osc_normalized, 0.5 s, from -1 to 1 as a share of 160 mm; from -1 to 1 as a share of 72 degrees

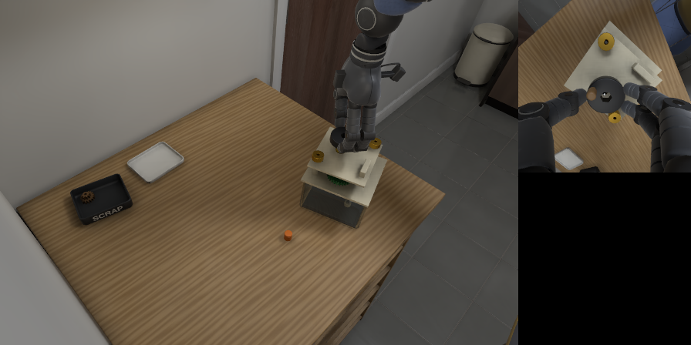R 622 -175 204, 1 0 -100, -73 68 -1, 52, tips 0 -37 176, 15 37 178, -15 37 178. Base. Camera 387 428 754, 41 -53 -74, -77 -63 3

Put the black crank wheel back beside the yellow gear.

[-0.001, -0.002, -0.056, 0.000, 0.000, 0.000, 0.52, 0.000, 0.000, 0.000, 0.000, 0.000, 0.000, 0.000, 0.000, 0.000, 0.000, 0.000, 0.000]
